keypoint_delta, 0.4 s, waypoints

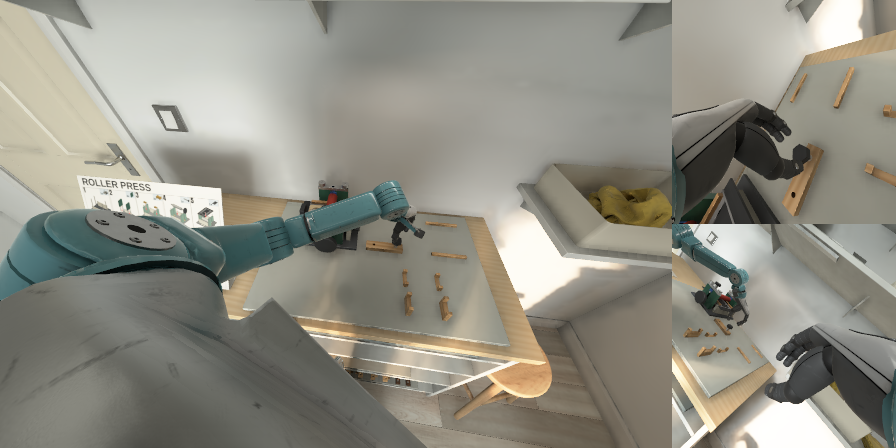R 499 339 45, -11 88 45, -21 -47 86, 40, tips 15 19 125, 24 74 126, 6 74 125. L 196 521 449, 0 100 0, -62 0 -79, 42, tips 15 -19 125, 24 -76 126, 6 -76 125. Base. Head 41 47. Camera 1503, 0 73 68, 100 0 0

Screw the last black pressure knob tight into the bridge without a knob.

R500500500501502496499498504t500500500i500500500m500500500 L501539504503499501497500495t500500500i500500500m500500500 B500500500 E499500
